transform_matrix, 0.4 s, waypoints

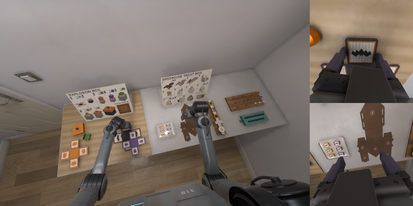R 358 -295 202, 0 0 -100, 0 -100 0, 94. L 414 201 22, 0 -1 -100, -12 -99 1, 79. Base. Camera 215 -12 989, 35 -7 -93, -20 -98 0
right matrix: 1.000 0.000 0.000 0.358 0.000 -1.000 -0.001 -0.295 0.000 0.001 -1.000 0.202; gripper: 0.094
left matrix: 0.993 -0.117 -0.001 0.414 -0.117 -0.993 -0.014 0.201 0.001 0.014 -1.000 0.022; gripper: 0.079
base: 0.000 0.000 0.000

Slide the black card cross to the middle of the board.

right matrix: 1.000 0.000 0.000 0.359 0.000 -1.000 0.000 -0.293 0.000 0.000 -1.000 0.202
left matrix: 1.000 0.024 0.005 0.405 0.024 -1.000 -0.006 0.232 0.005 0.006 -1.000 0.023; gripper: 0.071
